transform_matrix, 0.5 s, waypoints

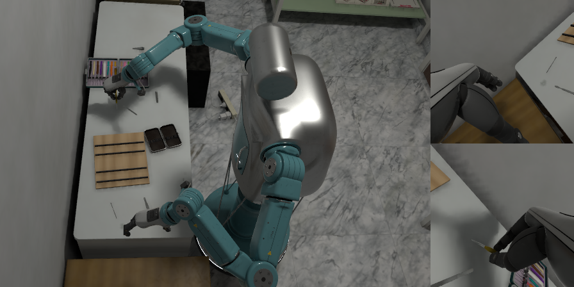R 590 -278 233, -1 -14 -99, 100 -2 0, 0, tips 15 34 125, 16 52 126, 7 44 72. L 465 322 333, 0 0 -100, -100 0 0, 96, tips 15 12 123, 21 -106 124, 4 -106 125. Base. Camera 471 874 1598, -15 -56 -82, -99 9 13
right matrix: 0.021 1.000 -0.007 0.590 0.989 -0.022 -0.145 -0.278 -0.145 -0.004 -0.989 0.233; gripper: 0.000; thumb: 0.015 0.034 0.125; index: 0.016 0.052 0.126; middle: 0.007 0.044 0.072
left matrix: 0.000 -1.000 0.002 0.465 -1.000 0.000 0.000 0.322 0.000 -0.002 -1.000 0.333; gripper: 0.096; thumb: 0.015 0.012 0.123; index: 0.021 -0.106 0.124; middle: 0.004 -0.106 0.125
base: 0.000 0.000 0.000

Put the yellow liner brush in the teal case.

right matrix: 0.057 0.998 -0.026 0.558 0.949 -0.063 -0.309 -0.395 -0.310 -0.007 -0.951 0.233; thumb: 0.015 0.037 0.124; index: 0.017 0.054 0.126; middle: 0.007 0.044 0.071
left matrix: 0.000 -1.000 -0.001 0.464 -1.000 0.000 0.001 0.322 -0.001 0.001 -1.000 0.333
